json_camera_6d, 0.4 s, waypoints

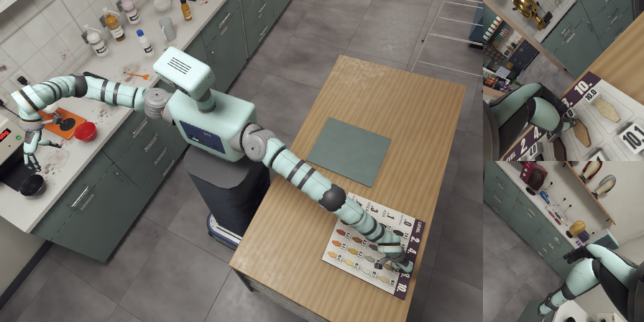R -648 -12 1006, 12 49 86, -48 79 -39, 81, tips 13 -10 103, 18 89 104, 3 90 105. L 610 425 1177, 6 49 87, -88 -38 28, 6, tips 13 -26 105, 13 -51 106, 6 -38 52. Base. Camera 2213, -12 -50 -86
{"right": {"position": [-0.648, -0.012, 1.006], "rotation": [0.869, 0.368, -0.331, -0.480, 0.788, -0.386], "gripper": 0.081, "thumb": [0.013, -0.010, 0.103], "index": [0.018, 0.089, 0.104], "middle": [0.003, 0.090, 0.105]}, "left": {"position": [0.610, 0.425, 1.177], "rotation": [-0.471, 0.781, -0.409, -0.880, -0.383, 0.282], "gripper": 0.006, "thumb": [0.013, -0.026, 0.105], "index": [0.013, -0.051, 0.106], "middle": [0.006, -0.038, 0.052]}, "base": [0.000, 0.000, 0.000]}

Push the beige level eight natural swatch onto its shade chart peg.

{"right": {"position": [-0.649, -0.013, 1.007], "rotation": [0.869, 0.367, -0.332, -0.481, 0.787, -0.387], "gripper": 0.081, "thumb": [0.013, -0.010, 0.103], "index": [0.018, 0.089, 0.104], "middle": [0.003, 0.090, 0.105]}, "left": {"position": [0.611, 0.428, 1.182], "rotation": [-0.471, 0.781, -0.410, -0.880, -0.382, 0.282], "gripper": 0.000, "thumb": [0.015, -0.040, 0.101], "index": [0.015, -0.037, 0.101], "middle": [0.006, -0.038, 0.053]}, "base": [0.000, 0.000, 0.000]}
